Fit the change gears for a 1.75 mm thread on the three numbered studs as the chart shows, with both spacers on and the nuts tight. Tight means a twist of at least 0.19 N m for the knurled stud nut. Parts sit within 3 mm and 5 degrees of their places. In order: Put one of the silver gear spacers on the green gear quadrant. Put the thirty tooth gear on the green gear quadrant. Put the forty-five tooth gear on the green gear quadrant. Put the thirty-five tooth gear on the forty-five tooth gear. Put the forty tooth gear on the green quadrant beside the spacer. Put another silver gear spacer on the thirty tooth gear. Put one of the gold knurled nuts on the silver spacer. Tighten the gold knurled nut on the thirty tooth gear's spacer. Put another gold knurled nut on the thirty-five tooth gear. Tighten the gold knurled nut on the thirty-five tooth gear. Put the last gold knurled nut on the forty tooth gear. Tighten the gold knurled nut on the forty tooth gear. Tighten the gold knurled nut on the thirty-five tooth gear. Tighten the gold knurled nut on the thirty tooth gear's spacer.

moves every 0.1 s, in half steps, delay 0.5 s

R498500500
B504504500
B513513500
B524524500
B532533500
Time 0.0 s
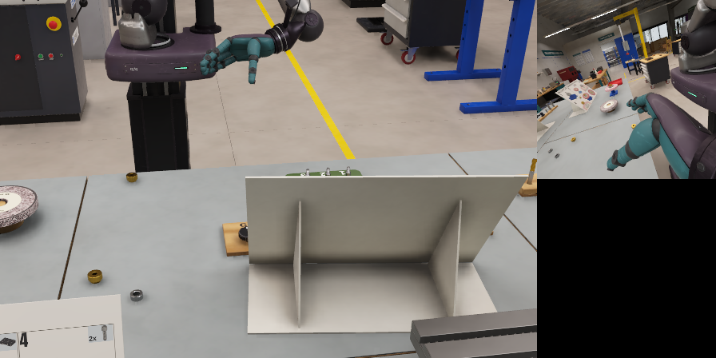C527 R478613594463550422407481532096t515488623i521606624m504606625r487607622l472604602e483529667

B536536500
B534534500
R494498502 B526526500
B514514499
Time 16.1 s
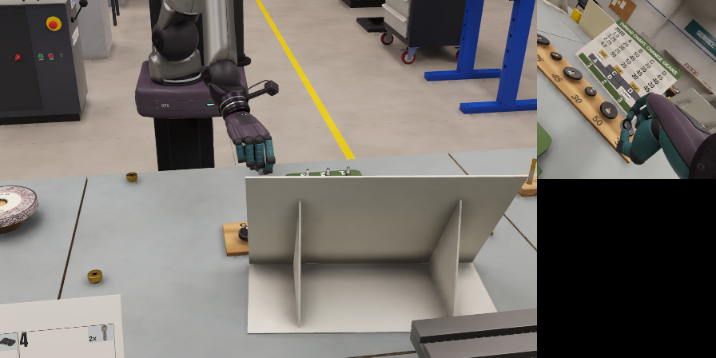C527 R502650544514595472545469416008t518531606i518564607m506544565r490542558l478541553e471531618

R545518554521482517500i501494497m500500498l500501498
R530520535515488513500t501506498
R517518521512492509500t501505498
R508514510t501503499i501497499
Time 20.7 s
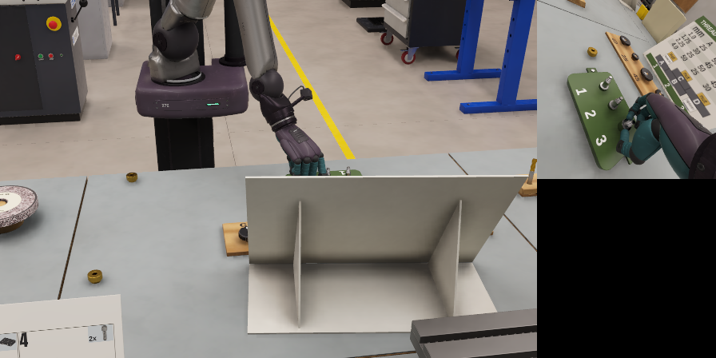C527 R522670569500600500569500427008t518530606i518563607m506544567r490542559l478541554e482537616

Rm500499505r500500504l501499504
Rm500500506l500500503
Rm500500505r499500503l500500503
hold
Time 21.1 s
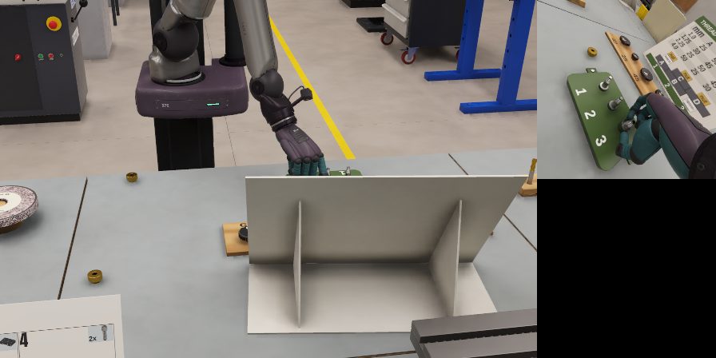C527 R522670569500600500569500427015t517526607i517567607m506545566r490542558l478541553e482537615

Rr500500502l500500502
hold
Rl500500501
R498494502r500499501
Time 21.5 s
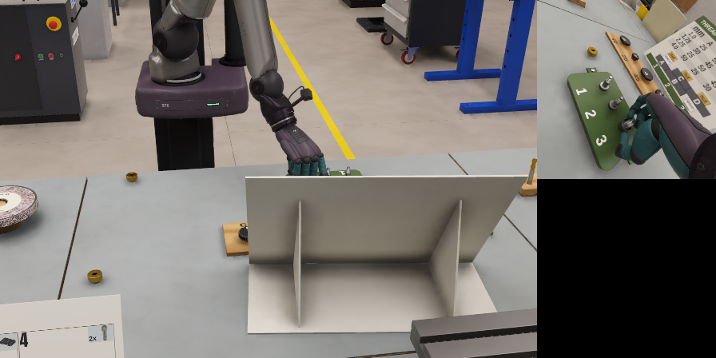C527 R522670569500600500569500427015t517525607i517568607m506544571r490542562l478540556e483537615

R498478502
R498460502r500499501l501499501
R498444502r500499501
R498438502
R498434502
R498438500
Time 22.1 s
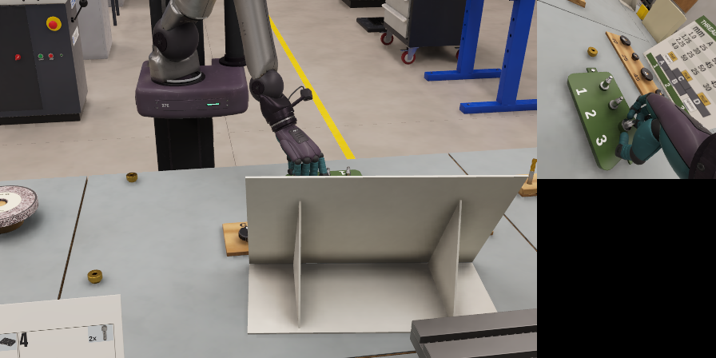C527 R522670569500600500569500427015t517525607i517568607m506544574r490542564l478540559e483537615

R498454500
hold
hold
R498496502
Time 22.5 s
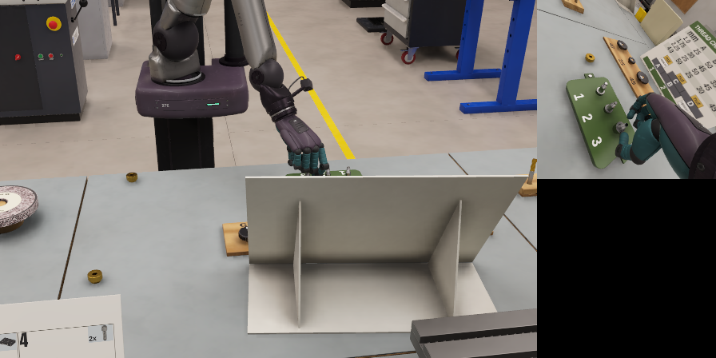C527 R522663569501600500569499427015t517525607i517568607m506544574r490540566l479539560e477533619

hold
hold
R498498502t500499501i499502502m500500501
Rt501494509i499509511m499501512
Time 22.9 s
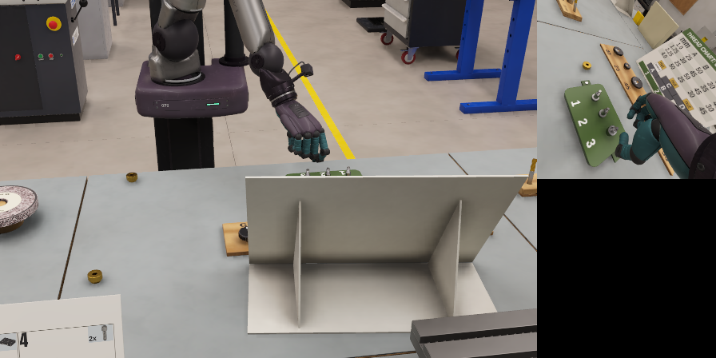C527 R522655569501600500569499427015t517525607i517568607m506544574r490540566l479539560e470529622

Rt501482516i501523517m498510532
Rt500471516i503531514m499538547
Rt499470508i505524506m501559538
Rt498480501i506511500m502546519
Rt498491499i504506499m502527502
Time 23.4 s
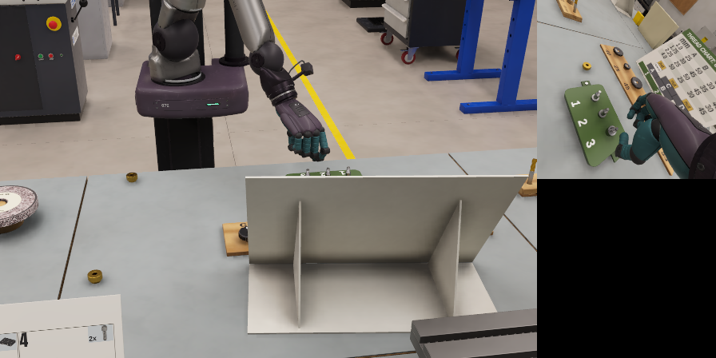C527 R522655569500600500569500427016t517525607i517569609m506544575r490540566l479539560e470529622

Rt498496499m500512499
Rm500507500
R498494498498500498500t500509501i501488501m500489500
R501484486492502494500t500513501i501485501m500487500
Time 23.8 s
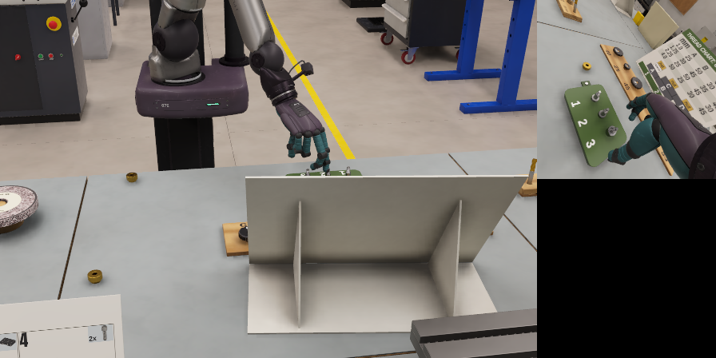C527 R522655569500600500569500427086t517494624i520601625m505588625r490540566l479539560e470529622

R506474466485504487500t500513501i500486501m500488500
R515472441477508479500t500512500i500489500m500488500
R520476415471510475500t500512500i500488500m500488500
R525484393467512472500t500508500i500495500m500493500
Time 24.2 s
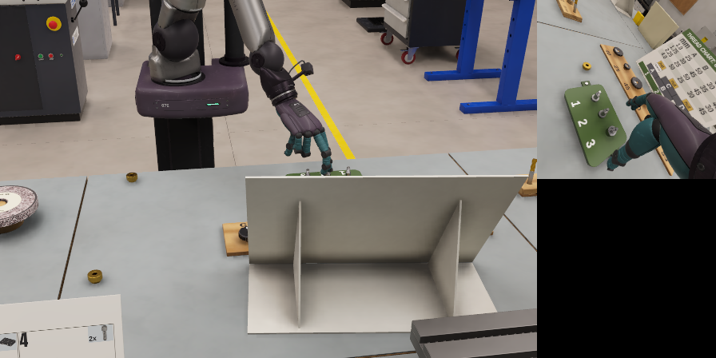C527 R522655569500600500569500427096t515488623i523606624m506606625r490540566l479539560e470529622

R530490379471512477500t500506500m500499500
R534496371484512489500t500504500i500497500m500497500
R536504368504512502500t500504500
R536514372519510515500i500498500m500497500
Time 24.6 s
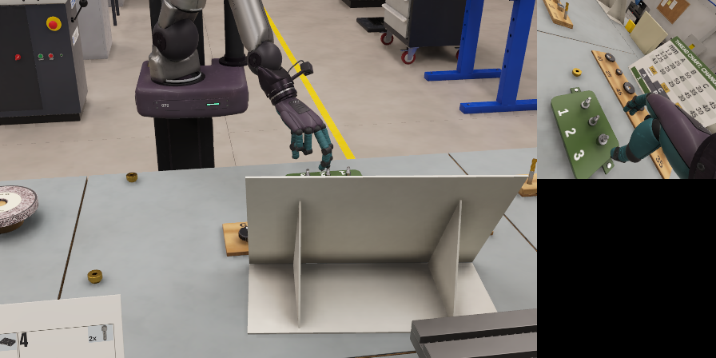C527 R524651562508599492566489426068t515504624i524587626m506588625r490540566l479539560e471529623

R532522381529508521500t499500500i500499500
R522530407529506521500t500501500m500499500
R515532435525506517500
R508528462517504513500
